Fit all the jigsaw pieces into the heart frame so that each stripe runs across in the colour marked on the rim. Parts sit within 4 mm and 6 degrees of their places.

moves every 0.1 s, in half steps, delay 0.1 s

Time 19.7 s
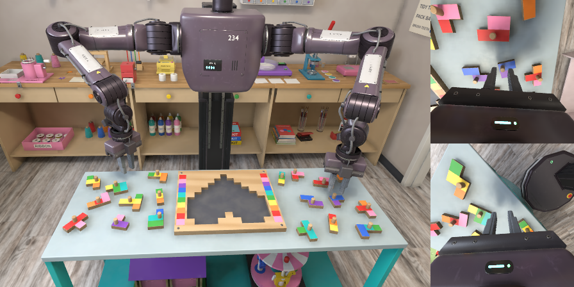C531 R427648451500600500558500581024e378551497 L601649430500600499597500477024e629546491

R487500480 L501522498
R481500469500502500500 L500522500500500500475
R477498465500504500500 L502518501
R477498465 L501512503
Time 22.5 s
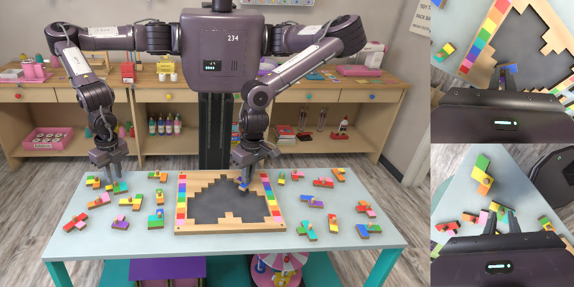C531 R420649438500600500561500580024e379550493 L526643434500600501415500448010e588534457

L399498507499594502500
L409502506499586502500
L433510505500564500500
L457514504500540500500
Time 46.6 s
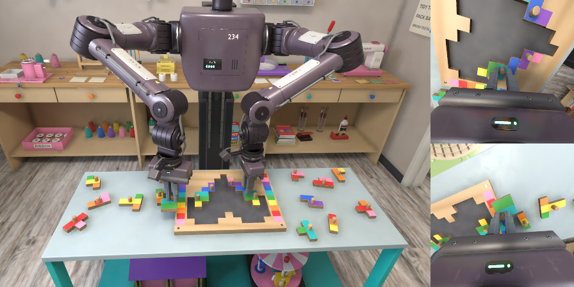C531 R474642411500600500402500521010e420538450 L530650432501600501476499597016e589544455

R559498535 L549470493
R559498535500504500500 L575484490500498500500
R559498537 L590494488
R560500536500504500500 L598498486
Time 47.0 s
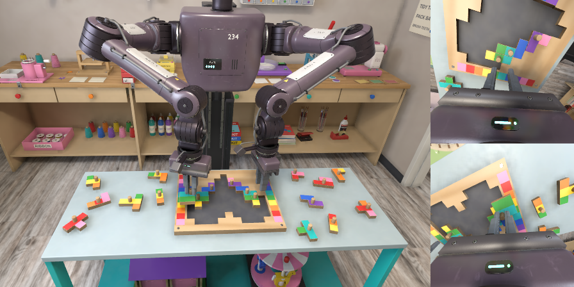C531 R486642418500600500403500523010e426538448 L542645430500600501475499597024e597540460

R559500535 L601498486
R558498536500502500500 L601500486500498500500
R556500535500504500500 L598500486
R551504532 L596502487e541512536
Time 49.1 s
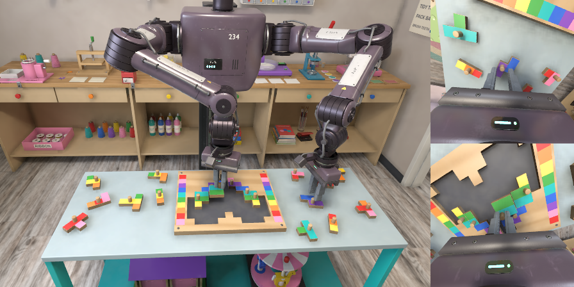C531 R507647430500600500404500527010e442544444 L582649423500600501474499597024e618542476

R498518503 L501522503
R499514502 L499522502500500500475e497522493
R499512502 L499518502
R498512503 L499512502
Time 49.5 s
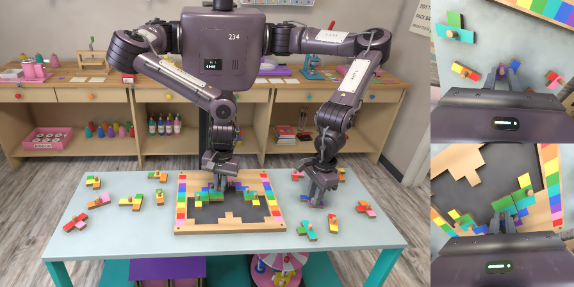C531 R507651430500600500404500527010e443545443 L582654424500600501474499597024e618544475

R495510504
R493510503 L498500503
R495506504
R498504503
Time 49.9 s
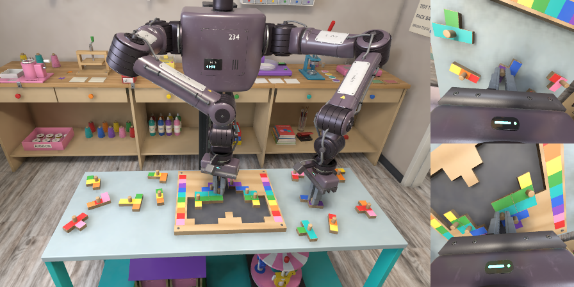C531 R506653430500600500404500527010e443547443 L582655424500600501474499597010e618546475

R499502502
hold
hold
R499500502500500500510 L499486502
R499500502500500500507 L496470502498496499500
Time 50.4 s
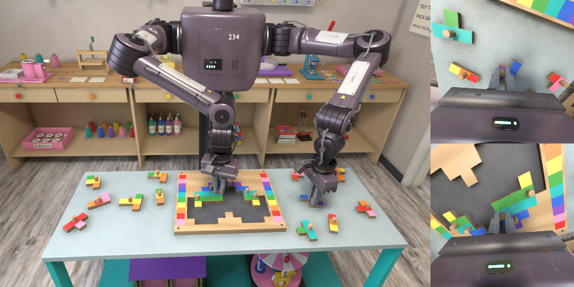C531 R506653430500600500404500527010e443547443 L582655424500600501474499597010e618546475

L486452503498486499500
L477442507500470500500
L460454510502450501500
R497498501 L447474514500432500500
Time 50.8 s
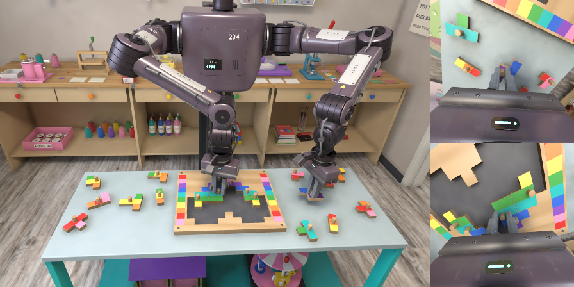C531 R507654430500600500404500527017e443547443 L579646424500600500463500593010e619543477

R497490501 L439490518501422498500
R497480501498500499507 L437494517500420500500e477510473
R493466503 L439498518500418500500e475506475
R485460505500498500500 L439498518500418500500e474512474
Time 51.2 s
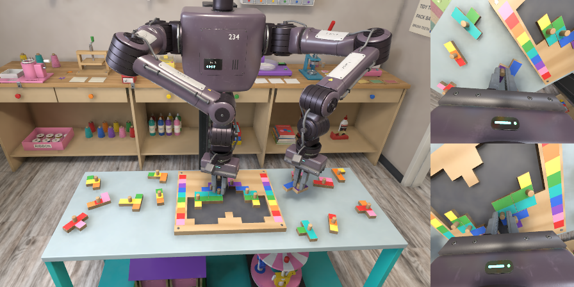C531 R506652430500600500404500527017e443546443 L567642427500600501420500560010e616544474

R455468507 L438498520500418500500
R424480511500496500500 L437498517500418500500e467506470
R393494516500494500500 L437500517500418500500e461498468
R376498517500492500500 L435498516500418500500e466504471
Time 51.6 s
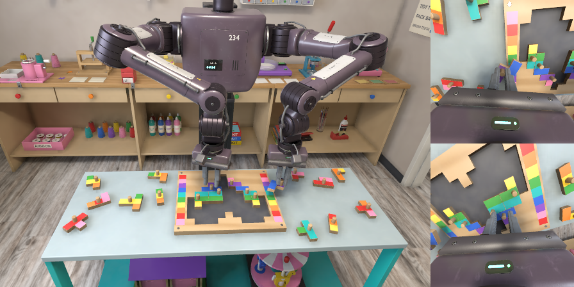C531 R497645431500600500403500526024e433542445 L554643431500600501400500502010e611546468

R371500521500494500500 L437498517500418500500e463512472
R371498521500494500500 L439498518500418500500e459500472
R371500521500492500500e393510572 L442498518500418500500e458500473
R372500519502492501500e398520583 L442498518500418500500e456506472
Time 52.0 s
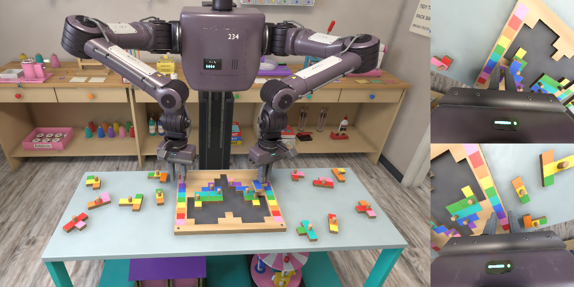C531 R470645435501600500402501521024e408539456 L540642434500600500418500443010e603546462

R371500521501494503500e405530594 L440500517500418500500e452498472
R372498519499494502500e416530603 L440500517500416500500e446488473
R371498521500494500500 L442498518500416500500e446492478
R372500519500494500500 L443498519500418500500e446492480
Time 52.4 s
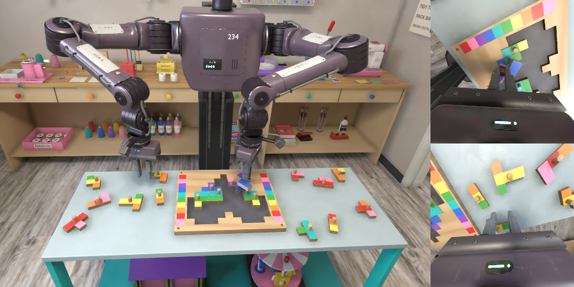C531 R441645439500600500401501515024e387545478 L527642438500600500466500406010e593545457

R375500518499494502500 L444500517499422502500e447494483
R378502518501492503500 L448502515499428502500
R395508517 L462510512500444500500
R419512513500496500500 L477516507500464500500
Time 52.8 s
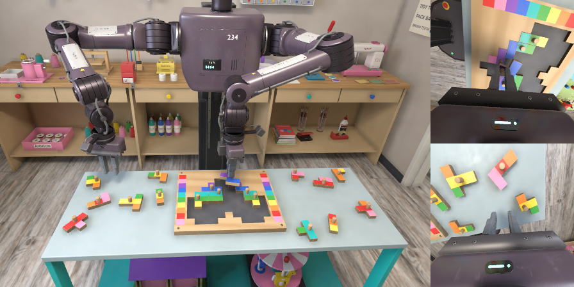C531 R413646443501600500401501510024e377551501 L514643441500600500524500403010e582545453

R455510507499496502500 L492516505500482500500
R483506504 L501510503
hold
R502500501
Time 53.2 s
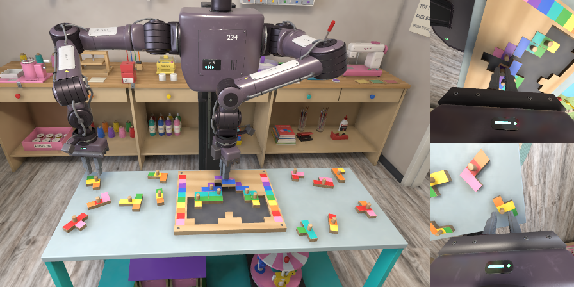C531 R401648444500600500400500508024e375553508 L511646442500600500540500409010e578549452

L501500503
hold
hold
hold
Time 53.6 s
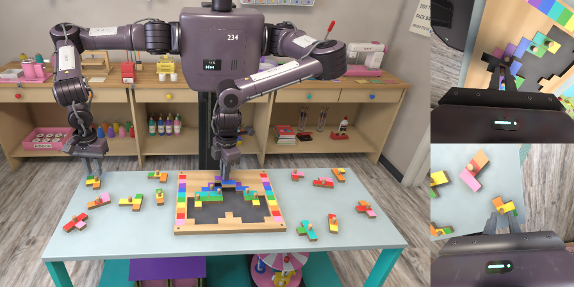C531 R401648444500600500400500508024e375553508 L511646442500600500540500408010e578549452

R503498502 L504498500
R505498503 L506498502
hold
R503496502
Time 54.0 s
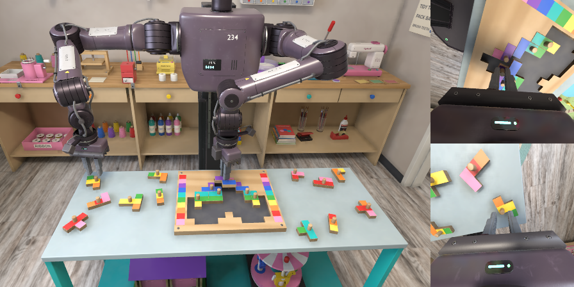C531 R402648444500600500400500508024e375553508 L511646442500600500540500408010e579549452

hold
R502498501
R502502501 L502502501
R499510502 L503512502
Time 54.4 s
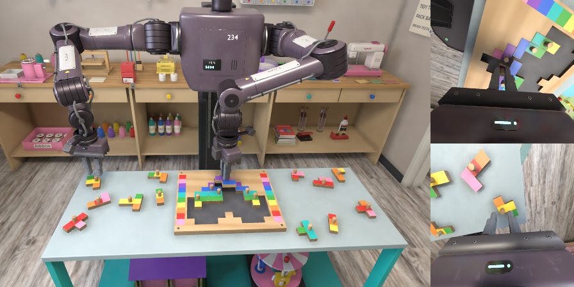C531 R402648444500600500400500508024e375553508 L511646442500600500540500408010e579549452

R499516502 L502518504
R501522503 L501516503
R502522501500500500476 L501512503
R502516501 L502512501
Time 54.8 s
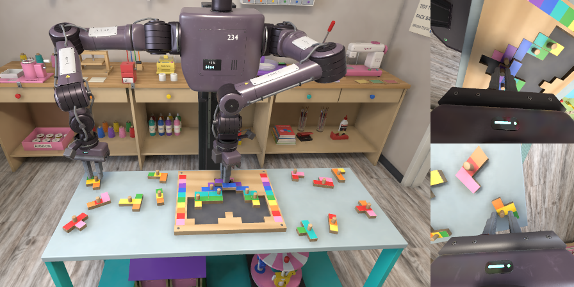C531 R402653444500600500400500508024e375553507 L511650442500600500540500408010e578551452

R502508501 L502512501
L502510501
L501508503
L501506503
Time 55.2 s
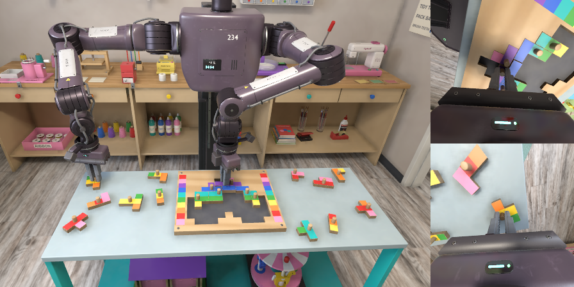C531 R402655444500600500400500508010e376553505 L511653442500600500540500408010e578552452

L503504502
hold
hold
R502486504 L503500502500498500510
R506470502 L502500501500498500507
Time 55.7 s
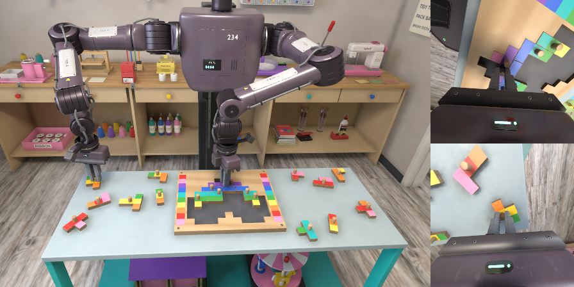C531 R402655444500600500400500508010e376553505 L511653442500600500540500408010e578553452

R523452498
R545442493500502500500
R578454485500504500500
R606474482500504500500
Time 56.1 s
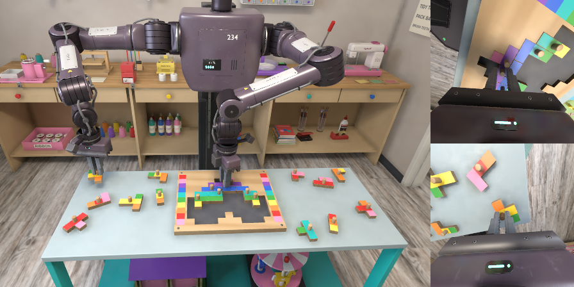C531 R406646443500600500400500509010e376552506 L511653442500600500541500409020e578553452

R619488480500504500500 L503492502
R623496478500506500500 L503480502500500500507
R624498479500506500500 L505466503
R622498480500506500500 L510460506500498500500
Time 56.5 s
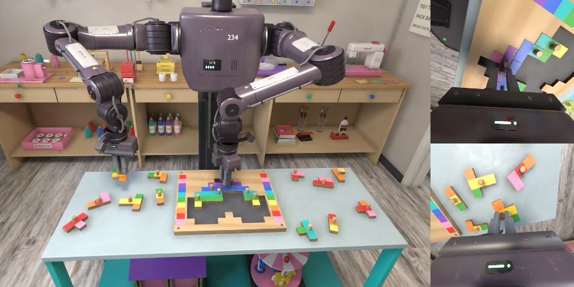C531 R431642438499600500401499512010e382548486 L512652442500600500541500409017e578552452

R622498480501506498500 L530470512499490502500e530482509
R624498479499506497500 L555484518500484500500e550486515
R624498479498506499500 L577492525500478500500e569496525
R622498480 L591498529500474500500e580498534
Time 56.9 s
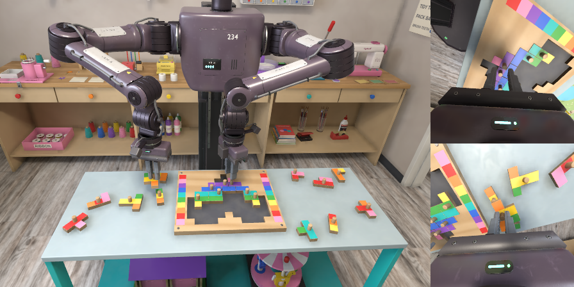C531 R458642433500600500401500517010e397545464 L518645444500600500547500412024e585548454

R622498480500504500500 L594500531500472500500
R623496478498506499500e613494441 L592498530500472500500
R622498480498506499500e615492452 L591500531500472500500
R621498477498504499500e618498463 L592500530500472500500
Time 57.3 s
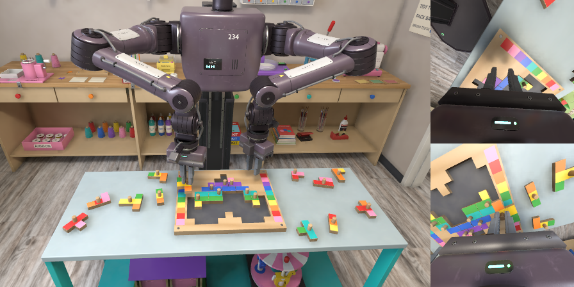C531 R485642428500600500402500521010e420546449 L538645450500600500564500423024e604548463

R622498480500504500500e623496473 L592500530500472500500
R620498479500506500500e630492485 L592498530500474500500
R615500478498506499500 L590500530501474498500
R606502482498504499500 L588502529501472498500
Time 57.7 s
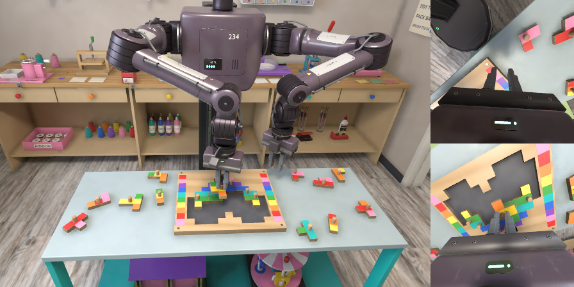C531 R512642423500600501403499525010e447544443 L558645456499600499579500438024e622548480

R578510488 L572506524500476500500
R548516492498502499500 L555512521500482500500
R518516497 L530512512
R501510498 L510508504499496497500
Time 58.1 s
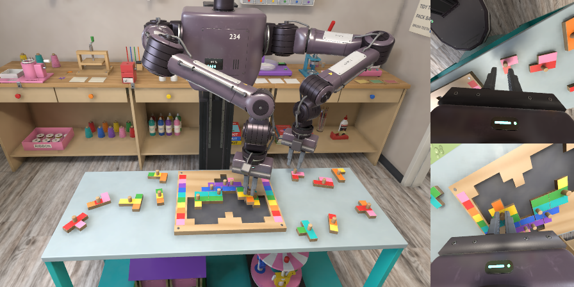C531 R530645420499600500404499527010e466548445 L575647461499600500588501453024e632550499

R496506500
L499500502
hold
hold
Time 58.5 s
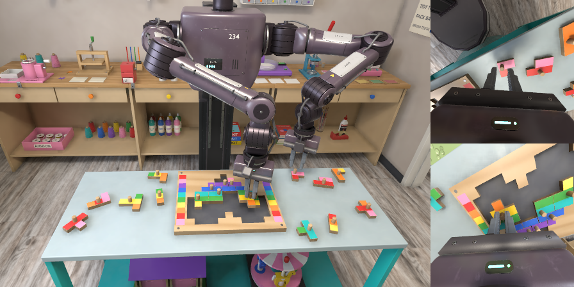C531 R530647419500600500404500527010e466549445 L577648462500600499589500455024e633551500

hold
hold
R493498503 L494498501
R493498503 L493498500
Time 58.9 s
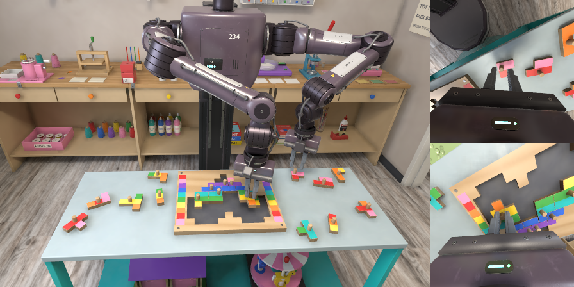C531 R531646419500600500404500527010e467549445 L577648462500600499589500455024e633551500

hold
R496498502
hold
hold
R498508503 L499506502
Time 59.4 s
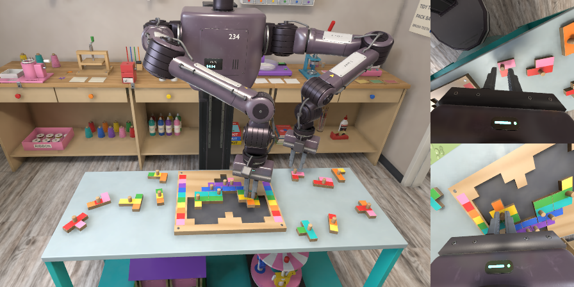C531 R530646419500600500404500527010e466549445 L576648462500600499589500455024e633551499

R500516504500502500500 L501514503
R501518503 L501522503
R500514500 L499524502500500500476
R499512502 L499518502
